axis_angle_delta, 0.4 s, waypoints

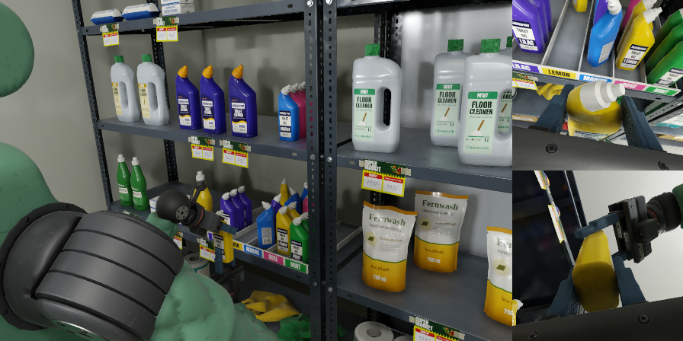R 726 -7 66, 0 0 100, -97 26 0, 36. L 736 -10 132, 77 -25 -59, -31 -95 0, 56. Base. Camera -236 -583 642, 86 41 -29, 41 -91 -6

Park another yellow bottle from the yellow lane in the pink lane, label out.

right position: 0.0 0.0 0.1; rotation: -0.85 0.41 -0.33 0.4; gripper: 5.5
left position: 0.0 0.1 0.0; rotation: -0.33 0.94 -0.10 0.4; gripper: 4.6
base: -0.1 0.0 0.0
